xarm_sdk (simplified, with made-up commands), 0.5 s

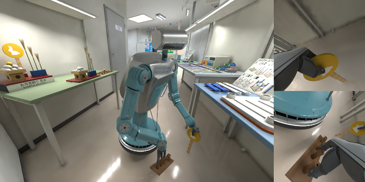R 342 -178 263, 14 -42 -90, -4 90 -43, 78, tips 15 3 125, 22 97 127, 5 95 126. L 475 252 275, 0 -1 -100, -28 -96 1, 3, tips 15 -38 124, 20 -56 126, 4 -56 125. Base. Camera 545 -674 1036, -61 71 -37, 76 65 -1
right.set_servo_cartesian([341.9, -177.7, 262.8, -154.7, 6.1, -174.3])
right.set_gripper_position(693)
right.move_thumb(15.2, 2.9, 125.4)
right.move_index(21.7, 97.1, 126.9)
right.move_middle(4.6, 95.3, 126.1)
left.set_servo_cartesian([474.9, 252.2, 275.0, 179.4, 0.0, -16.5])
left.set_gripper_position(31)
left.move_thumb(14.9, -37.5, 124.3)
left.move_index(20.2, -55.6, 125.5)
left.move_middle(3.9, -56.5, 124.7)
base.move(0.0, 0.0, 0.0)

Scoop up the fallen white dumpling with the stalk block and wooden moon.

right.set_servo_cartesian([341.8, -177.3, 263.6, -154.9, 6.3, -174.4])
right.set_gripper_position(559)
right.move_thumb(15.8, 19.8, 125.3)
right.move_index(20.3, 92.8, 127.8)
right.move_middle(5.6, 86.1, 125.3)
left.set_servo_cartesian([474.6, 252.2, 289.7, 179.6, 0.4, -16.4])
left.set_gripper_position(0)
left.move_thumb(18.0, -59.0, 115.6)
left.move_index(19.9, -42.2, 120.0)
left.move_middle(4.4, -49.8, 121.4)
base.move(0.0, 0.2, 0.0)
